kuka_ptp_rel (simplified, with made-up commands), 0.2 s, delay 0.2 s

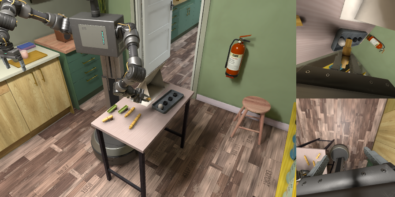R joints 129 27 -129 84 -75 35 140, 578 -306 517, 0 0 -100, 0 -100 0, 110. L joints 70 26 -141 111 -81 -3 75, 186 422 135, -54 59 -60, -73 3 68, 23. Torso joints 912. Base. Camera 1464 804 1134, -77 -23 -60, -28 96 -1

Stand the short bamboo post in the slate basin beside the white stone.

R: PTP_REL {A1 0.02, A2 0.05, A3 0.00, A4 0.05, A5 0.00, A6 -0.02, A7 0.01}
L: PTP_REL {A1 -1.82, A2 1.62, A3 -0.03, A4 -0.51, A5 -0.05, A6 0.69, A7 6.96}
L: GRIP(0.5)
